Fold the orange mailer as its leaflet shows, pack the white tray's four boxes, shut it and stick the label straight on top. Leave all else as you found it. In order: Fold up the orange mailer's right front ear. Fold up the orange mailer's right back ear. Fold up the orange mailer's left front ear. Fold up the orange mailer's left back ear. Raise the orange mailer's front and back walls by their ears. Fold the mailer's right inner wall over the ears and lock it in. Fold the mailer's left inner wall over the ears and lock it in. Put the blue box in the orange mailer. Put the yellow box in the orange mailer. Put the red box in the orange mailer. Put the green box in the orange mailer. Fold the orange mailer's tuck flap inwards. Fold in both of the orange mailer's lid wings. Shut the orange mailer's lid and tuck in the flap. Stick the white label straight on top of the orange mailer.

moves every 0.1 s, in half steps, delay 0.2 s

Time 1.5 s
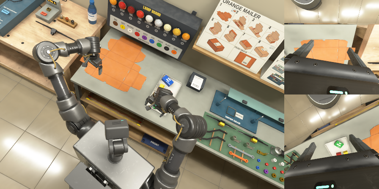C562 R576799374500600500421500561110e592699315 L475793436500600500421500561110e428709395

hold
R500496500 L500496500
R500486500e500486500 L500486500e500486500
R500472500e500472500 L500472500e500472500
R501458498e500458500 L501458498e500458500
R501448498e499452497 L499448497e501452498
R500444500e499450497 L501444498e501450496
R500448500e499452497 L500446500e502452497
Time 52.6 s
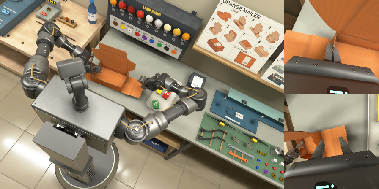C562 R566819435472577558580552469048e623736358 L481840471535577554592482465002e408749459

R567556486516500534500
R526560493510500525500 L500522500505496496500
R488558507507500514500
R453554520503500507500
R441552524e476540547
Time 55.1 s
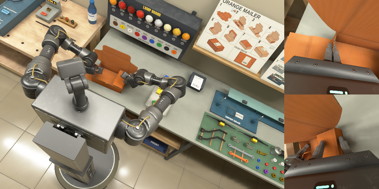C562 R531830449488580558587536468048e593743393 L481840470521578559594501466002e420753459

R499532504483500460500
R502530504484500463500
R515534496483500472500 L499522502503502499500
R528538487482500483500 L499518502499502502500
R528540487487500494500 L499516502495502504500
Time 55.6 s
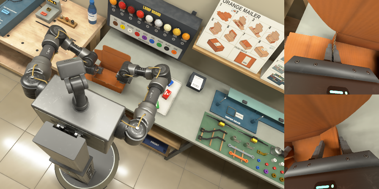C562 R531836449514587546594503465049e572741405 L481840470521578559594500466002e420753459

R515534496 L499514502492502504500
R504524501
L499512502
L499512502496500502500
hold
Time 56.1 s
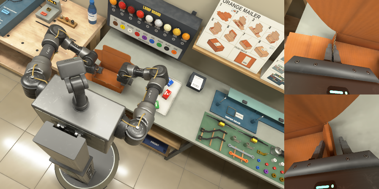C562 R534842447515589543594501465049e572745404 L481840470521579557594500466002e419752459

hold
R502502501498500499460 L499512502496500502540
R502502501498500499460 L499512502496500502540
R502502501500500500460 L499512502496500502540
R503502502500500500461 L499512502496500502540
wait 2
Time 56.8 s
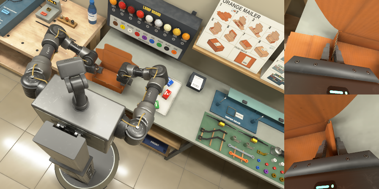C562 R533842447515589543594501465026e573745404 L481841470520581555594500466029e420751459

hold
L498506503
L499506502
hold
hold
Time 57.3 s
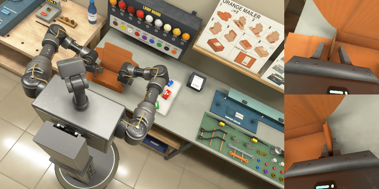C562 R534842448516589542594500465009e573745404 L481841471519582554594500466047e420751459

R497512501500500500506
R496520502 L498500499
R496530502 L495468489e508478503
R497540501 L492434480e513452509
R499538502502500501506 L491418482497502491500e478440507
R499540502 L489426488491502485500
